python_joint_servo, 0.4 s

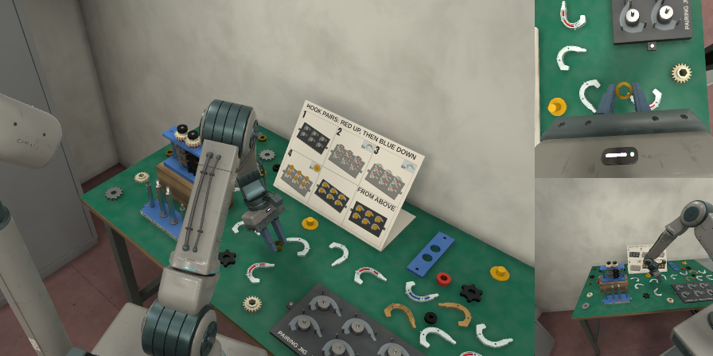R joints -2 42 10 108 -42 54 -28, 507 -23 917, -16 -47 -87, -94 33 -1, 29. Torso joints 588. Base. Camera -376 -352 1971, 70 28 -66, 37 -93 -1
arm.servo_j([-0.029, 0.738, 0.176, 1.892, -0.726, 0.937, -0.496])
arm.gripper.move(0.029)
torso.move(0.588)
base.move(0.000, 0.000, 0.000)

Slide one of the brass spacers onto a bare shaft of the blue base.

arm.servo_j([-0.199, 0.662, 0.292, 1.930, -0.885, 0.947, -0.635])
arm.gripper.move(0.000)
